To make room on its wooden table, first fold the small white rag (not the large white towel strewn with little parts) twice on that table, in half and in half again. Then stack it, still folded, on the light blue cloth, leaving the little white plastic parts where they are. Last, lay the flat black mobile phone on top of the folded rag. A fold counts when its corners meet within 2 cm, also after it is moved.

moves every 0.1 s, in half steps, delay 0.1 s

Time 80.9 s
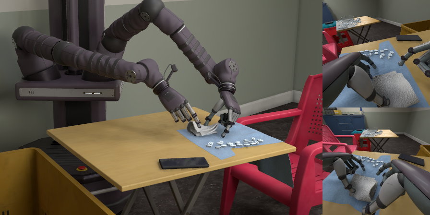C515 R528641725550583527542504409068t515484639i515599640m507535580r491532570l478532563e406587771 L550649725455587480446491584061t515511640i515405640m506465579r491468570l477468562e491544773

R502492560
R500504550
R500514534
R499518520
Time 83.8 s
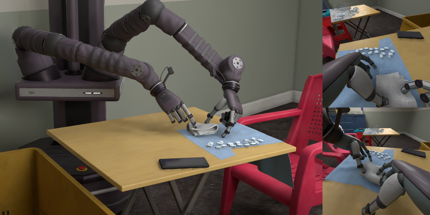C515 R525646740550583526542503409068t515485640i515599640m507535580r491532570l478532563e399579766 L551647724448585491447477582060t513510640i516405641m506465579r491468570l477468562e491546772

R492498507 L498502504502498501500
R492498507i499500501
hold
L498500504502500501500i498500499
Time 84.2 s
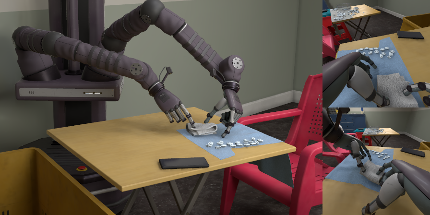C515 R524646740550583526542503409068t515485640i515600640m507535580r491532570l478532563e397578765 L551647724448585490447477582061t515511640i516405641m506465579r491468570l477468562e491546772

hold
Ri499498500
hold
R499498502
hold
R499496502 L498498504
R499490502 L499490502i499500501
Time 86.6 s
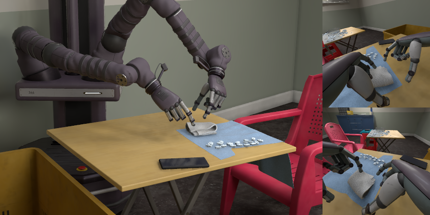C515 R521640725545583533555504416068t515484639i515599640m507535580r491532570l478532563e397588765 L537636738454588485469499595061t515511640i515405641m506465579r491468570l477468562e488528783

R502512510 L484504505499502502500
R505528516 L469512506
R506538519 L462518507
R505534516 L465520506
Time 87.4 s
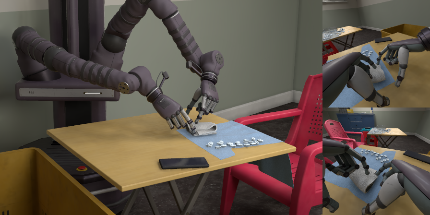C515 R522648728545583533555504416068t515484639i515599640m507535580r491532570l478532563e398592766 L530642740453587485469500595061t515511640i515405641m506465579r491468570l477468562e486528782

hold
R499502502
hold
L499498502
hold
Ri499502500 L499500502
L499504502
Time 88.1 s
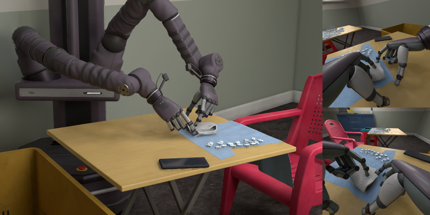C515 R522650728545583533555503416067t515484639i515598640m507535580r491532570l478532563e398593766 L529644740453587485469500595061t515511640i515405641m506465579r491468570l477468562e487530781

R499502502 L499508502
L497508501
L497508501
R496502503 L495506504
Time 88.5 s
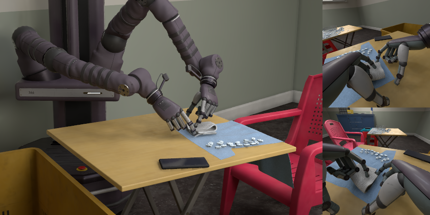C515 R522650728545583533555503416067t515484639i515599640m507535580r491532570l478532563e398593766 L529645740453587485469500595061t515511640i515405641m506465579r491468570l477468562e487531781

Ri499503500 L493502505
Ri499503501 L492500507
L490498506
L492498507i500502500
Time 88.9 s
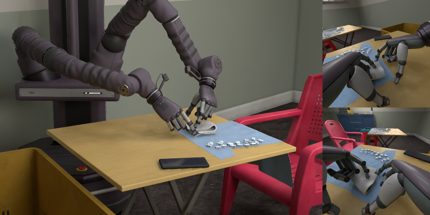C515 R522650728545583532555503416068t515484639i515599641m507535580r491532570l478532563e398593766 L529646741453587485469500595062t515511640i515404641m506465579r491468570l477468562e487531781

L491498509e494500494
Ri499503499 L491498509
L490500506i500503500
hold
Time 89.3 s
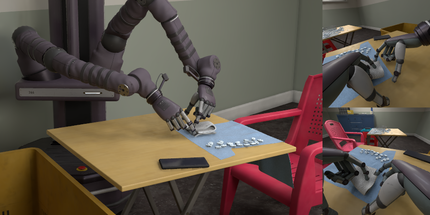C515 R522650728546583532555503416067t515484639i515599641m507535580r491532570l478532563e398593766 L527646742453587485469500595061t515511640i515404641m506465579r491468570l477468562e486530780

Ri498503499 L496498503
hold
Li501502500
hold
hold
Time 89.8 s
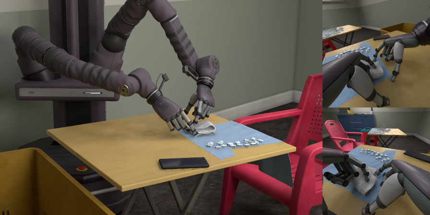C515 R522650728545583533555503416068t515485640i515600640m507535580r491532570l478532563e398593766 L526646742453587485469500595061t515511640i515406640m506465579r491468570l477468562e486530780

Li500501500
L500494500i499500500
L501488498499500497500
L504480497
L506472494
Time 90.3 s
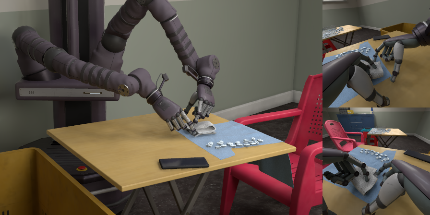C515 R522650728545583533555503416068t515485640i515600640m507535580r491532570l478532563e398593766 L527646742454587485469500595060t515511640i515406640m506465579r491468570l477468562e486530781

L511468488i500499500
L515468476
L521478466
Ri498501500 L524494459
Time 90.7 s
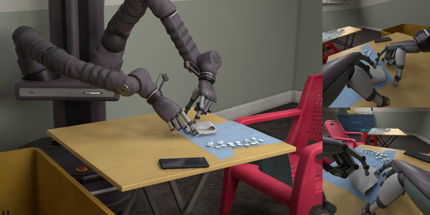C515 R522650728545583533555503416068t515485640i515600640m507535580r491532570l478532563e398593766 L529641740454588485469500595061t515511640i515406640m506465579r491468570l477468562e485527782

L523512462
L517526473
L510532485
L503534495
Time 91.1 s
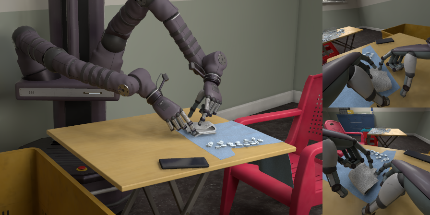C515 R522650728545583533555503416068t515485640i515600640m507535580r491532570l478532563e398593766 L533642733454588485470500595061t515511640i515405640m506465579r491468570l477468562e487532779

L500530500
L498526504e504526484
Ri499501501 L498518504
hold
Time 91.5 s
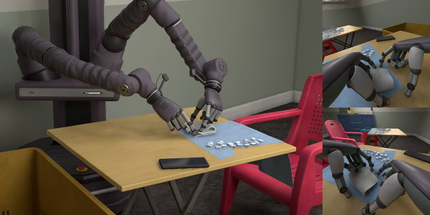C515 R522650728545583532555503416068t515485640i515600640m507535580r491532570l478532563e398593766 L533648732454588485469500595061t515511640i515405640m506465579r491468570l477468562e488536777

L495504504
L492502507
L490500510
Ri499501499 L488498510
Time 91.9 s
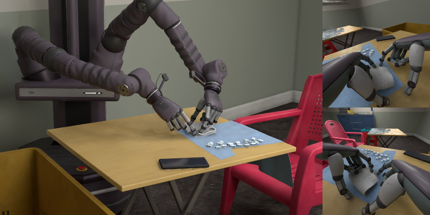C515 R522650728546583532555503416068t515485640i515599641m507535580r491532570l478532563e398593766 L533649732454588484469501595061t515511640i515404640m506465579r491468570l477468562e488537776

L488498510502500501500i500502501
L488500510i500503501
Ri498501500 L490500510i500504501
L488500510i500505501
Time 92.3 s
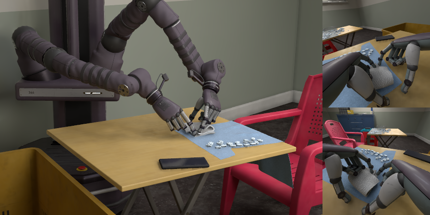C515 R522650728545583532555503416068t515485640i515599640m507535580r491532570l478532563e398593766 L532649734454588484469501595063t515511640i515402640m506465579r491468570l477468562e488536777

L487500511i500506501
L487500511
L490500510i500507500
hold
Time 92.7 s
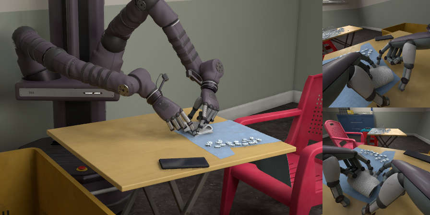C515 R522650728546583532555503416067t515485640i515599641m507535580r491532570l478532563e398593766 L530649735454588484469501595062t515511640i515402641m506465579r491468570l477468562e487535777

Li500507500
Li500507501
hold
hold
Ri499502499 Li500508500
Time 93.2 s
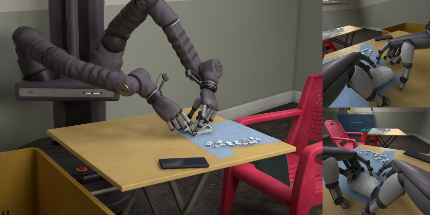C515 R522650728545583532555503416067t515485640i515599641m507535580r491532570l478532563e398593766 L530649736454588484469501595061t515511640i515404641m506465579r491468570l477468562e487534777

L496500503
L497494501
Ri499502500 L499488497
L502482496
L502476496i500503500
L504468497i500501500
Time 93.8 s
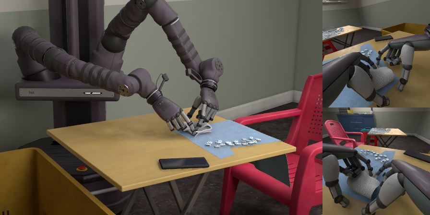C515 R522650728545583533555503416068t515485640i515599640m507535580r491532570l478532563e398593766 L530647735454588485469500595059t515511640i515410641m506465579r491468570l477468562e487533778

L504462502i500496500
L504460509i500495500
Ri499502501 L500460516i500495500
L497464523
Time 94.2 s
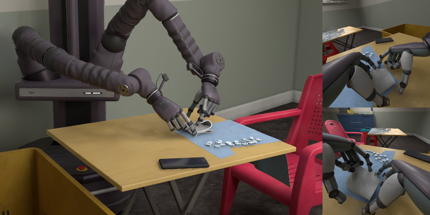C515 R522650728545583533555503416068t515485640i515599640m507535580r491532570l478532563e398593766 L531641735454588485469500595060t515511640i515408641m506465579r491468570l477468562e486530781

L493470526e492478516
L494482520
hold
hold
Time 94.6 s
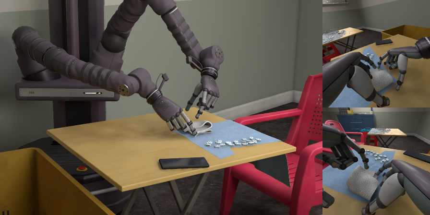C515 R522650728546583532555503416068t515485640i515599641m507535580r491532570l478532563e398593766 L530636739454588485469500595061t515511640i515405641m506465579r491468570l477468562e484525784

Ri499502499
hold
L494500503
L477504513
L462510520
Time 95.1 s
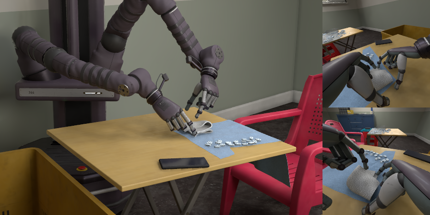C515 R522650728545583532555503416068t515485640i515600640m507535580r491532570l478532563e398593766 L530636740454588485469500595061t515511640i515405641m506465579r491468570l477468562e484525784

L455518526
L458524523
L468528517
L478528511
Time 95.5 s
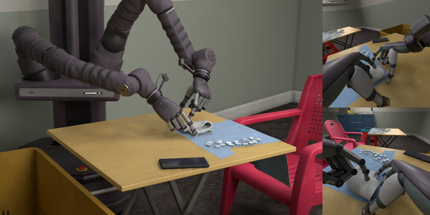C515 R522650728545583532555503416068t515485640i515600640m507535580r491532570l478532563e398593766 L522640744454588485469500595061t515511640i515405641m506465579r491468570l477468562e483523785

Ri499501500 L488526505
L496520503
L500512500
L504506497
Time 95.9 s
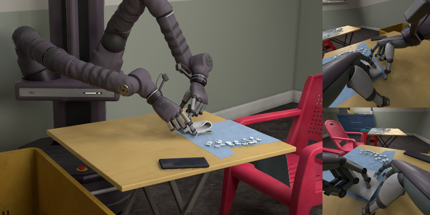C515 R522650728545583532555503416068t515485640i515600640m507535580r491532570l478532563e398593766 L520645745454587485469500595061t515511640i515405641m506465579r491468570l477468562e483525783

L508500493
L509496491
L509494491
Ri498501500 L508494493
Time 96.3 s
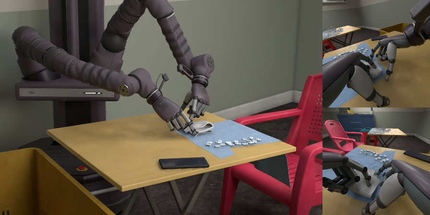C515 R522650728545583532555503416068t515485640i515600640m507535580r491532570l478532563e398593766 L522645743454588485469500595061t515511640i515405641m506465579r491468570l477468562e484526782

L511494492
L511494492
L510494494
L507496495e499508493
